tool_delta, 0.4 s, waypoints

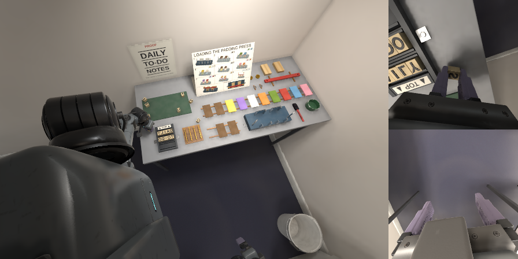R 219 784 -265, 0 100 0, 41 0 -91, 94. L -301 927 365, -1 100 0, -95 -1 32, 25. Base. Head 66 69. Camera 1754, 0 93 36, 100 0 0

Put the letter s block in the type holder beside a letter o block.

R500500500 L502496465500500516489 B500500500
